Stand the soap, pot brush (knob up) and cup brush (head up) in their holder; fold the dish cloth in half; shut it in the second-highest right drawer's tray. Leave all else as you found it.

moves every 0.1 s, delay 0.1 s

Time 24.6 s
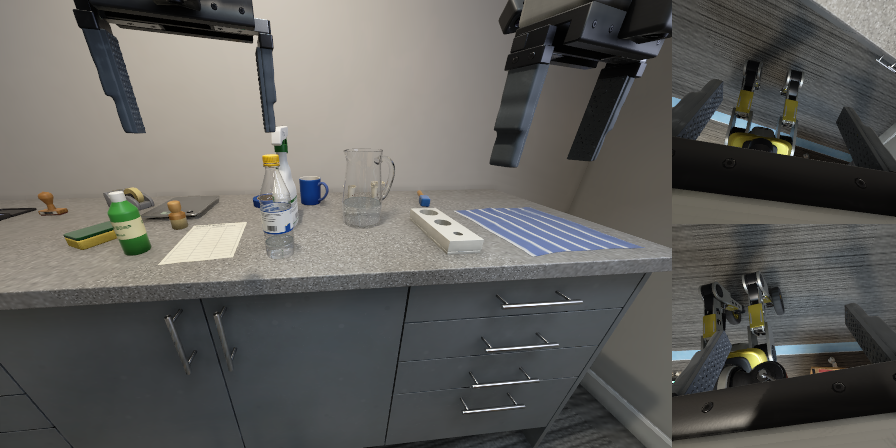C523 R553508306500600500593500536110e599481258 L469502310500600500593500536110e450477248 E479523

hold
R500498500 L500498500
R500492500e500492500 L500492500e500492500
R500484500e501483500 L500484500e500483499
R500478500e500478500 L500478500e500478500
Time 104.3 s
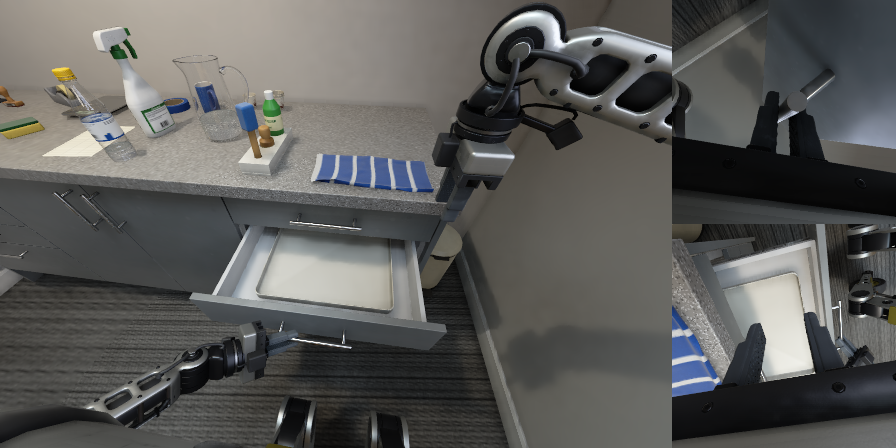C546 R547564319500600500487500401038e606525280 L477650295582541539508423563012e398585226 E508546

hold
hold
hold
R501500503 L497499499
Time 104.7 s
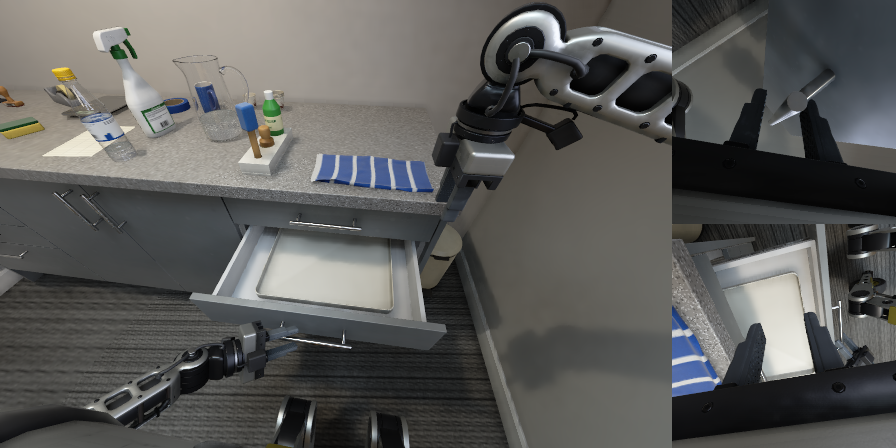C546 R547564320500600500487500401038e606525280 L477650295582541539508423563034e398585226 E508546

R502501513 L486494494499501502500
R504502525 L477487491498501502500e484481490
R505502536 L480475501496499505500e476473502
R506502539 L490467510494498507500e466464527
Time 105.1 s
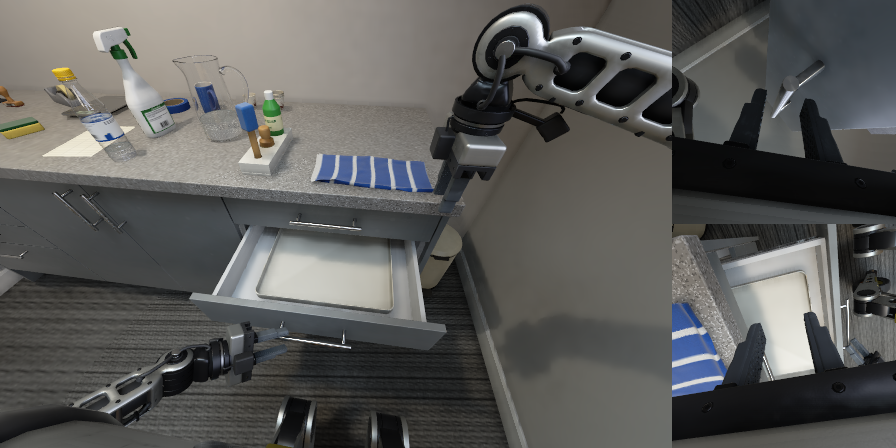C546 R549565329500600499487499401038e602525283 L470644293581546538512426566034e391577225 E508546

R505502529 L498473512495499505500e471468536
R503501516 L501485507496499503500e484478529
R501500510 L502490505497499502500e490484524
R501501510 L501490506498499502500e492484524
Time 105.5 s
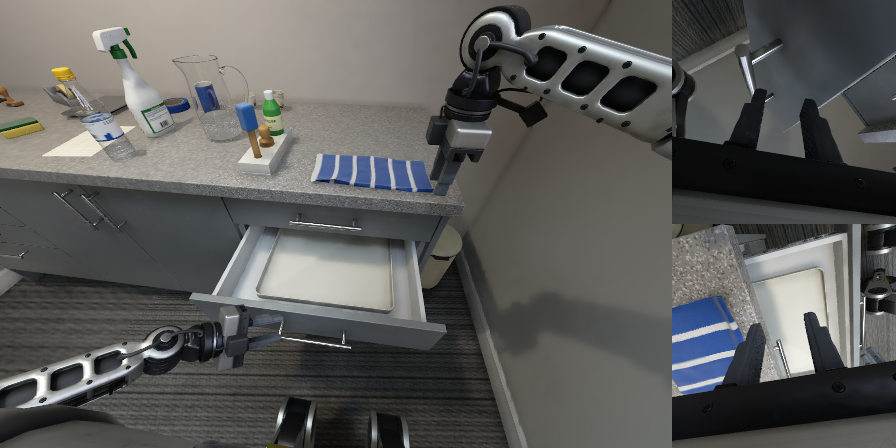C546 R550566338500600499487500401038e598524286 L470635297577553536515431571034e382566239 E508546

R502501511 L501491506498500503500e493483525
R502500510 L502490507498500503500e495483527
R502500510 L503487509499499502500e496484524
R501501510 L503489505498499501500
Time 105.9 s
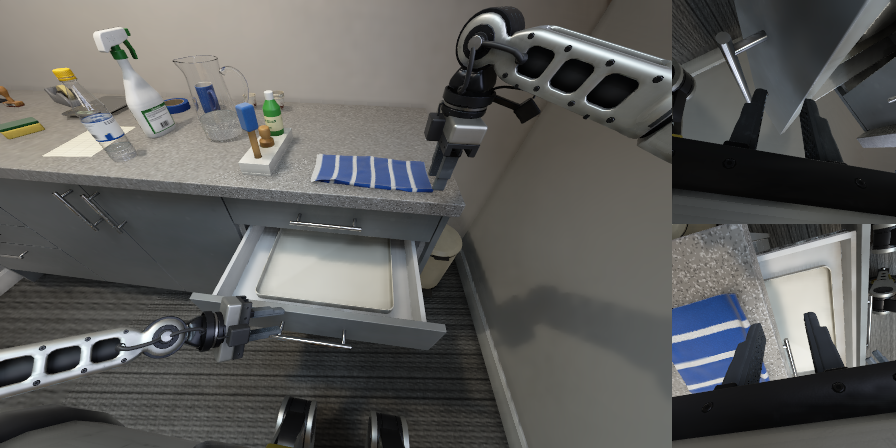C546 R551566343500600500487500401038e595524288 L470631299574557534518434573034e379558249 E508546

R501501510 L502489505497499501500
R503501518 L503480511495498505500
R505501529 L504466521492497509500
R505502530 L504458527490496512500
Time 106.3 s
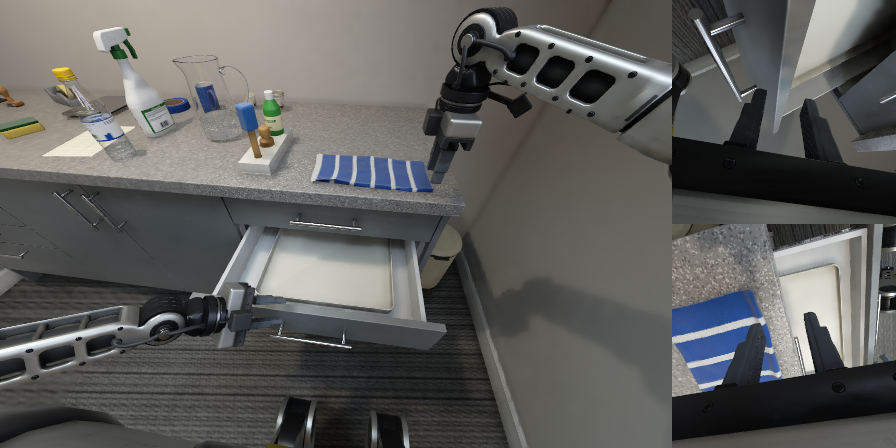C546 R552566351500600499487500401038e589524291 L471622305569565532520441578034e379559249 E508546

R503502524501501500500 L505455528490496512500
R502501514 L506455527490496512500
L507456527490496512500
R501500501 L508458529490495512500
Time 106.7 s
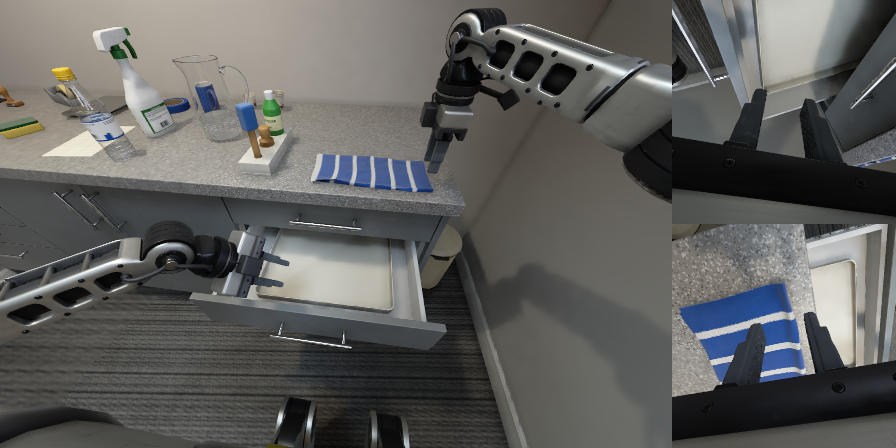C546 R553567358500600500487500401038e584523293 L474602317554580525524457587034e385565262 E508546

R501500500500500500500 L508460531490495513500
L510463534491495513500
R500500500 L512465537491495514503
L513468539491495514500
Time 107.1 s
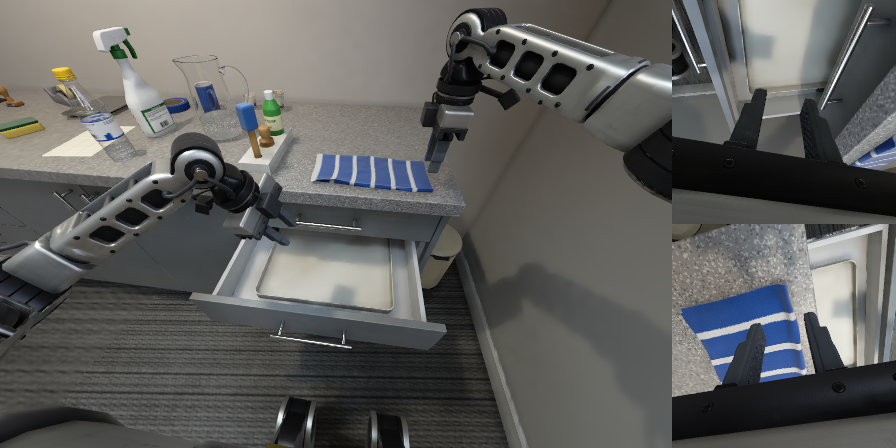C546 R553567358500600500487500401038e584523293 L478586332536592516523475594037e403566288 E508546

L515470541492495513500e543463550
L516474543492495513500e540449544
L516476544493495513500e541444536
L516479542494495513500e546446528
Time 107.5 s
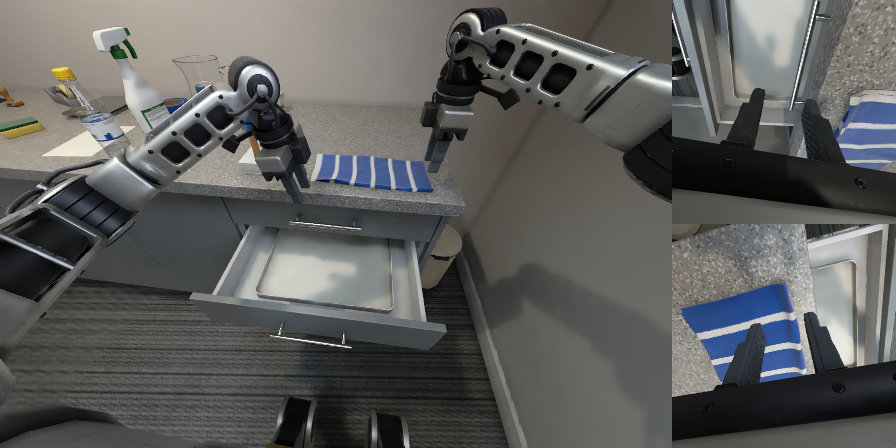C546 R553567358500600500487500401038e584523293 L485575350516599505520492598037e422546307 E508546

L515481540495495512500e552454520
L512484534497496509500
L509488526498497507500
L505494515499498504500
